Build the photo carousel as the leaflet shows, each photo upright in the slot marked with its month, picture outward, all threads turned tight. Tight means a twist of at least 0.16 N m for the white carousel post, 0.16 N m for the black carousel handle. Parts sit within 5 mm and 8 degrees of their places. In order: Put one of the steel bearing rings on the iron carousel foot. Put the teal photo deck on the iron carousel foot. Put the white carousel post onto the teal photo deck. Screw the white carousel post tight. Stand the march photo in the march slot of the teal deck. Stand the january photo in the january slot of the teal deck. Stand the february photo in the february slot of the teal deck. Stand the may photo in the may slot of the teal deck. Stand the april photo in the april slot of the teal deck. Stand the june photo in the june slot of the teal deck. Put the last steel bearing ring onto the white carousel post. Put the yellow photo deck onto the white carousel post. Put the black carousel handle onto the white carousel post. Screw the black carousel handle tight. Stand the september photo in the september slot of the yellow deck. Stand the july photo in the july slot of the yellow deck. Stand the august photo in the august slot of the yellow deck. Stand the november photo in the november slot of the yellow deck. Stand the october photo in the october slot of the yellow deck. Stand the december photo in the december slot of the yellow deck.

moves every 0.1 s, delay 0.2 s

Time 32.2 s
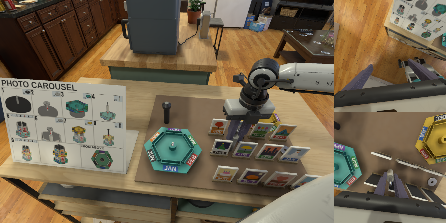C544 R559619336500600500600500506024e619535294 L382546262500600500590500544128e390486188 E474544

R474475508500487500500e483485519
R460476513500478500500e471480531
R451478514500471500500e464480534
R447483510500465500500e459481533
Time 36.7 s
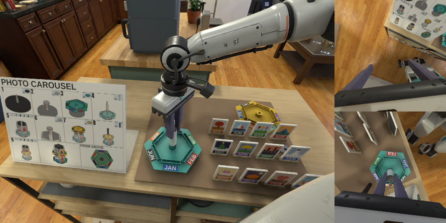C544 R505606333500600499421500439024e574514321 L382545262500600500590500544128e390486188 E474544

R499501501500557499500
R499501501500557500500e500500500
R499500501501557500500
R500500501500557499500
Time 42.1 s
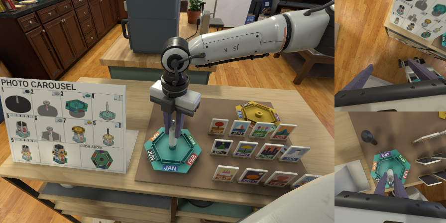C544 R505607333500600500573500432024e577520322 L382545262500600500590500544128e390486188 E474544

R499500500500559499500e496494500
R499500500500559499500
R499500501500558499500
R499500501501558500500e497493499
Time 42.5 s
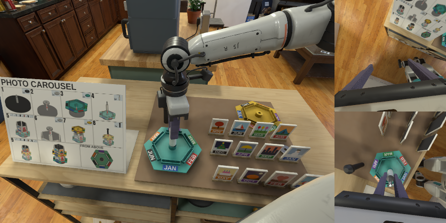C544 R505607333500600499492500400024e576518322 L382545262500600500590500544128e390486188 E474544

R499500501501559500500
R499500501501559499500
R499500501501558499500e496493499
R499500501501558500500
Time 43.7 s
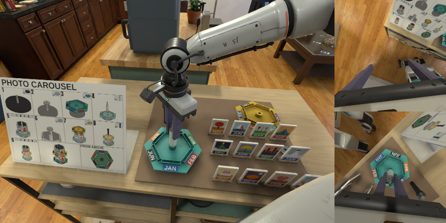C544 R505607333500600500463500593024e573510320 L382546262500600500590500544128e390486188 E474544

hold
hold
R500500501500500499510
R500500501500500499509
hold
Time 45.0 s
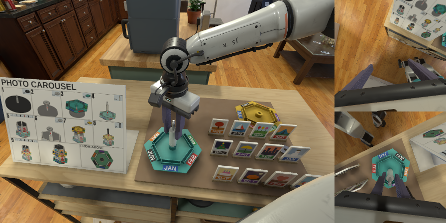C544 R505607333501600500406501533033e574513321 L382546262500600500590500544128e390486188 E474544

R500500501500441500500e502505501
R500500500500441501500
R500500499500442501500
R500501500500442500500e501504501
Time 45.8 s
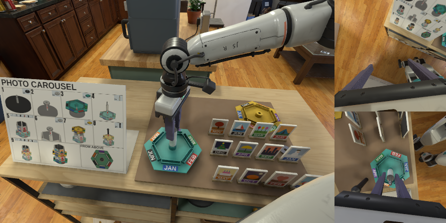C544 R505607333500600500478500402033e576519322 L382546262500600500590500544128e390486188 E474544

R500500500500442500500
R500500500500442500500
R500500500499441500500e502502500
R500500500499441500500
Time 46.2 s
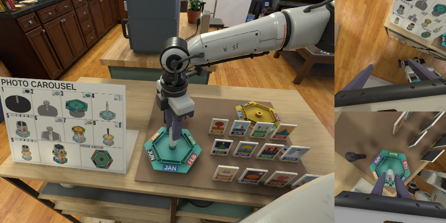C544 R505607333501600500571500429033e576520322 L382546262500600500590500544128e390486188 E474544

R499500500500442500500
R500500500500442500500
R500500500499442500500e502501500
R500500500500455500482
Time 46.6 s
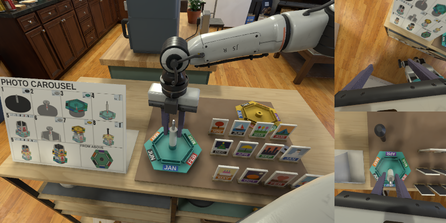C544 R505606333500600500599500511033e577522323 L382545262500600500590500544128e390486188 E474544

R500500500500478500500
hold
hold
hold
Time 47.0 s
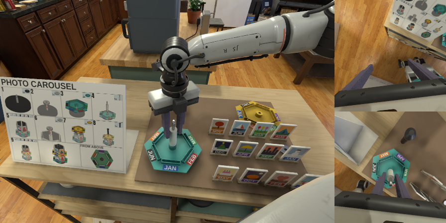C544 R505607333501600500591500541025e577522323 L382545262500600500590500544128e390486188 E474544

hold
R500500500500514500500
R500500500500537500500
R500500500501553500500
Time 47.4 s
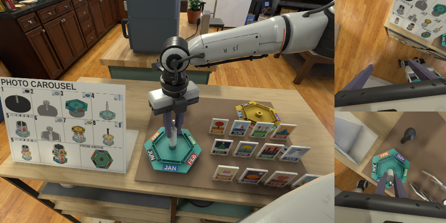C544 R505607333500600499597500525024e577522323 L382545262500600500590500544128e390486188 E474544

R500500500501558500500e497496500
R499500500500559500500
R499500500500559500500e498493499
R499500500500558499500
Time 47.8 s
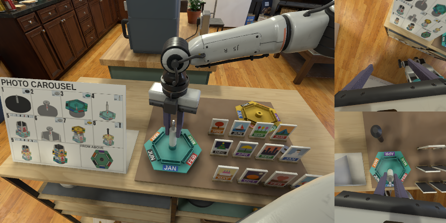C544 R505607333500600499580500440024e577521323 L382546262500600500590500544128e390486188 E474544

R499500500500558499500
R499500500501558499500
R499500500501559499500e498493499
R499500500500559500500
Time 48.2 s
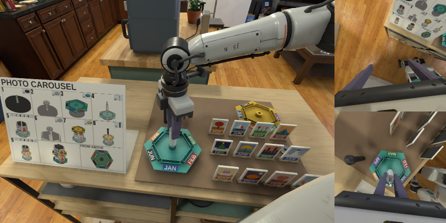C544 R505607333500600500515500401024e576519322 L382545262500600500590500544128e390486188 E474544

R499500501500558500500
R499500501501558499500
R499500501501559499500e496491499
R499500501500559500500
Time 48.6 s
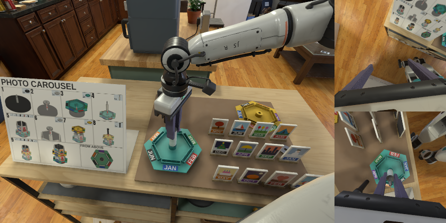C544 R505607333500600500432500427024e576517322 L382545262500600500590500544128e390486188 E474544

R499500501500558500500
R499500501501558499500
R499500501501559499500e495492499
R500500501500559499500
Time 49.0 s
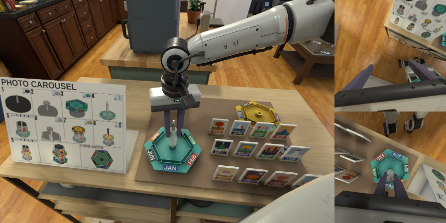C544 R505607333500600500400500507024e575515322 L382545262500600500590500544128e390486188 E474544

R500500501500558499500
R500500501500558499500e495491498
R500500501500559499500
R500500501500546499500
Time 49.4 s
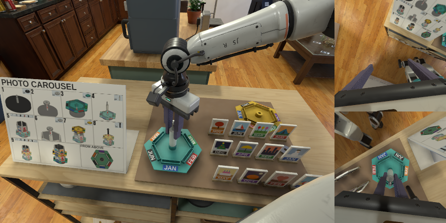C544 R505607333500600500444500583024e573512321 L382545262500600500590500544128e390486188 E474544

R500500501500521499500
R500500501500505499500
hold
hold
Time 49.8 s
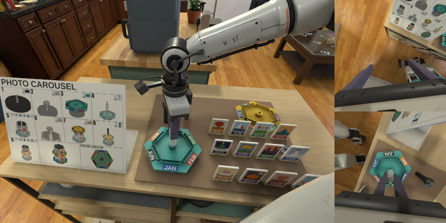C544 R505607333500600500482500598024e573510320 L382545262500600500590500544128e390486188 E474544

R500500501500499499510
R500500501500499499509
hold
hold
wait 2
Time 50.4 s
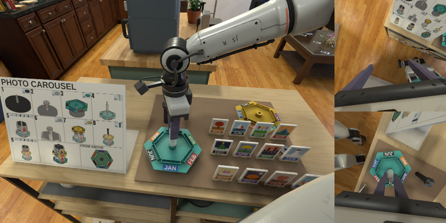C544 R505607333500600500482500598033e573510320 L382545262500600500590500544128e390486188 E474544

R501500499500487500500
R501500499500463500500
R500500500500447500500
R499500500500442500500e500506502
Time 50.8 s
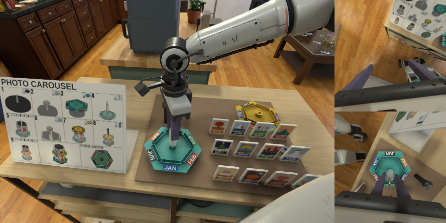C544 R505607333500600500447500585033e573511321 L382545262500600500590500544128e390486188 E474544

R500500500499441500500
R500500500499441500500
R500500501500442501500e503506501
R501501500500442501500
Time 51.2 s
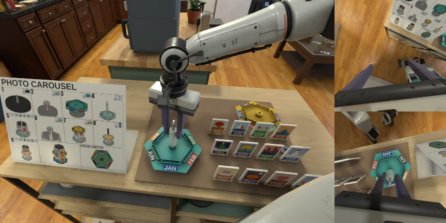C544 R505607333501600499403501522033e574515322 L382546262500600500590500544128e390486188 E474544

R500500499500441500500
R500500500500441500500e500504501
R500500500500442500500
R500500500500442500500
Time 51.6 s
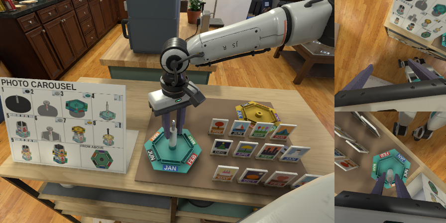C544 R505607333501600500429500429033e575517322 L382546262500600500590500544128e390486188 E474544

R500500500499442500500e503503500
R500500500499442500500
R500500500500441500500
R500500500500441500500e502505501
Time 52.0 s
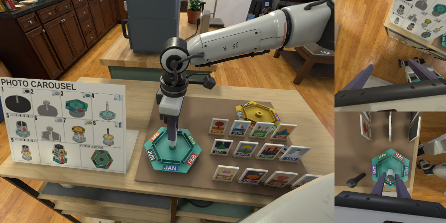C544 R505607333501600500511500401033e576519322 L382545262500600500590500544128e390486188 E474544

R500500500499442500500
R500501500499442500500e502501500
R500500501499442500500
R500499500500441500500
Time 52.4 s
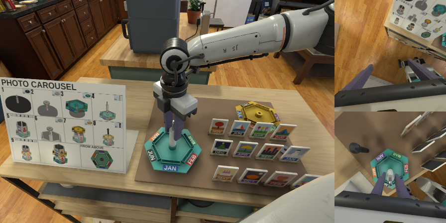C544 R505607333501600500585499447033e576521322 L382546262500600500590500544128e390486188 E474544

R500500500500441500500
R500501500500442500500e502502500
R500500500499455500482
R500500500499479500500
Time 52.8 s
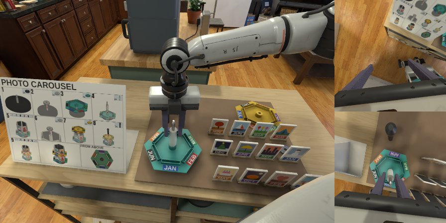C544 R505607333500600500597500523033e577522323 L382546262500600500590500544128e390486188 E474544

R500500500500495500500
R500500500
hold
hold
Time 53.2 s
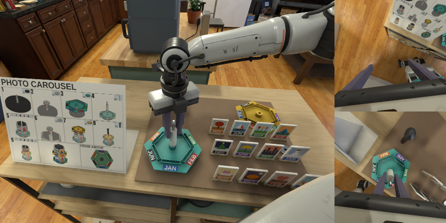C544 R505607333500600499591500541024e577523323 L382545262500600500590500544128e390486188 E474544

R500500500500514500500
R500500500500537500500
R500500500501553500500e499494499
R500500500501558500500
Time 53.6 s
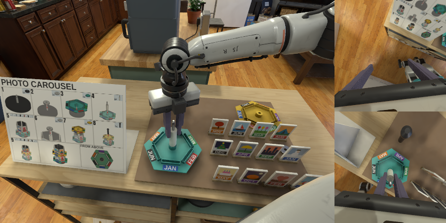C544 R505607333500600499599500515024e577523323 L382545262500600500590500544128e390486188 E474544

R499500500500559499500
R499500500500559499500
R499500500501558499500e498495500
R499500500501558499500
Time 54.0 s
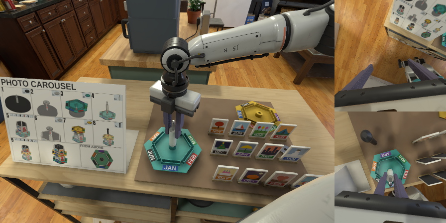C544 R505607333500600499565499424024e577521322 L382545262500600500590500544128e390486188 E474544

R499500500500558500500e497494499
R499500500500559500500
R499500500501559500500
R499500501501558500500
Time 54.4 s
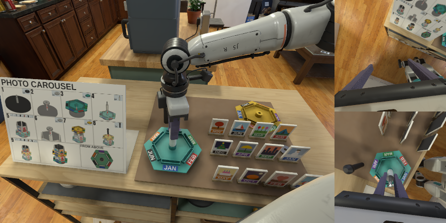C544 R505607333500600500481500402024e576519322 L382545262500600500590500544128e390486188 E474544

R499500501500558500500e496492499
R499500501500559499500
R499500501501559499500
R499500501501558500500
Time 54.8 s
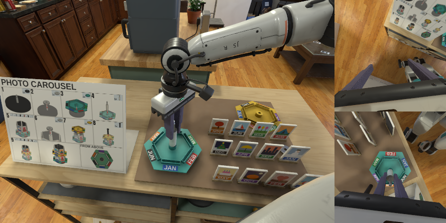C544 R505607333500600499411500454024e575516322 L382545262500600500590500544128e390486188 E474544

R499500501501558500500
R499500501501559499500e496492499
R500500501501559499500
R500500501501558499500
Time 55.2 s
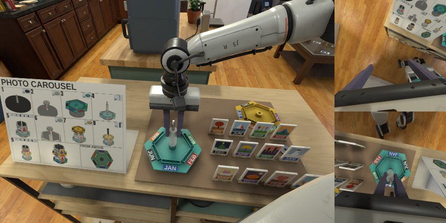C544 R505607333500600499409500541024e574514321 L382545262500600500590500544128e390486188 E474544

R500500501500558499500e495491498
R500500501500559499500
R500500501500545499500
R500500501500521499500
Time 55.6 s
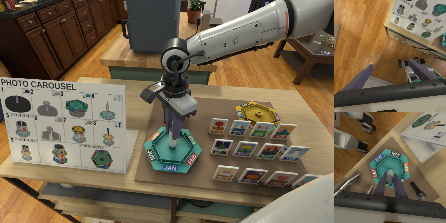C544 R505607333500600500464500593024e573511321 L382545262500600500590500544128e390486188 E474544

hold
hold
R500500501500500499510
R500500501500500499509
